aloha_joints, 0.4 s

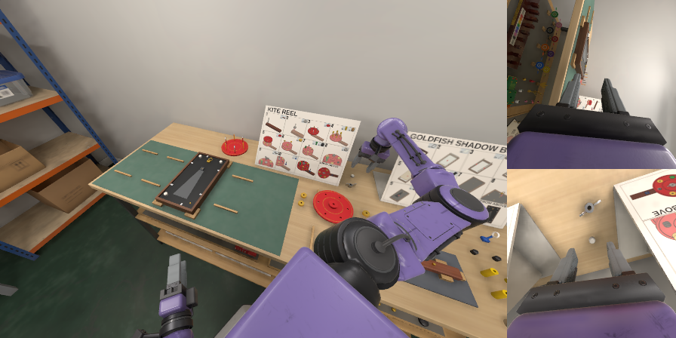R joints 105 119 81 69 -63 -102 51, 179 -797 81, 11 -4 -99, 93 37 8, 55. L joints 59 37 63 137 -78 101 158, 369 -1 89, 90 -42 -8, 8 -3 100, 40. Torso joints 708. Base. Head -43 45. Camera 110 -56 624, 52 -48 -71, -68 -73 0
[1.033, 0.652, 1.100, 2.384, -1.367, 1.767, 2.753, 0.43, 1.826, 2.072, 1.409, 1.199, -1.097, -1.788, 0.885, 0.59, 0.708, 0.000, 0.000, 0.000, -0.751, 0.786]

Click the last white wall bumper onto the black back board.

[1.034, 0.651, 1.102, 2.384, -1.365, 1.768, 2.751, 0.43, 1.848, 2.060, 1.385, 1.180, -1.123, -1.755, 0.865, 0.59, 0.707, 0.000, 0.000, 0.000, -0.750, 0.786]
